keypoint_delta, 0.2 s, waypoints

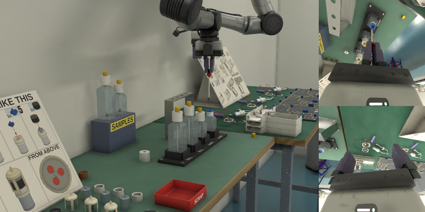R 167 198 1949, 0 100 0, 15 0 99, 94. L 178 217 1607, 0 100 0, 97 0 -24, 7. Base. Camera 479, 0 21 98, 100 2 0

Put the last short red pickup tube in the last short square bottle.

R500500501499500500499500500 L503521494495500502507500499 B500500500
